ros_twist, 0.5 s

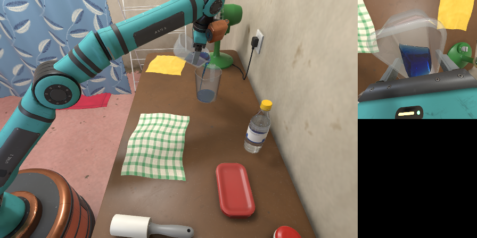R 893 512 222, -20 26 -94, 0 96 27, 90. Camera 865 -279 601, -5 72 -70, 100 2 -5

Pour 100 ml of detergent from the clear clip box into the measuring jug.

twist: {linear: {x: 0.000, y: 0.000, z: 0.000}, angular: {x: 0.00, y: 0.00, z: 0.00}}
gripper: {position: 0.080}
